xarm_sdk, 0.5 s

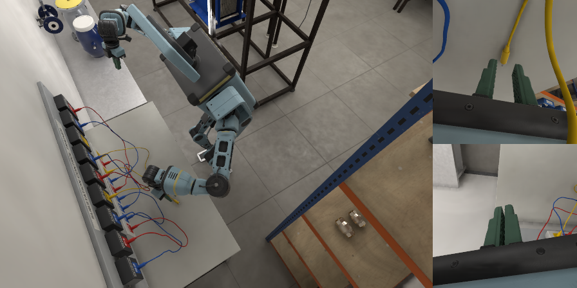R 394 -284 1143, 15 6 -99, -36 93 1, 3. L 454 372 837, -16 33 -93, -91 -42 1, 24. Base. Camera 444 824 2128, -23 -41 -88, -86 50 -1
right.set_servo_cartesian([394.0, -283.8, 1142.5, 179.7, 9.5, -159.1])
right.set_gripper_position(24)
left.set_servo_cartesian([453.9, 371.9, 837.1, 179.6, 21.6, -65.5])
left.set_gripper_position(186)
base.move(0.0, 0.0, 0.0)

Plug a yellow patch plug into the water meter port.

right.set_servo_cartesian([394.0, -283.6, 1142.5, 179.8, 9.6, -159.2])
right.set_gripper_position(50)
left.set_servo_cartesian([445.9, 388.4, 801.8, 179.6, 21.7, -65.0])
base.move(0.1, 0.0, 0.0)
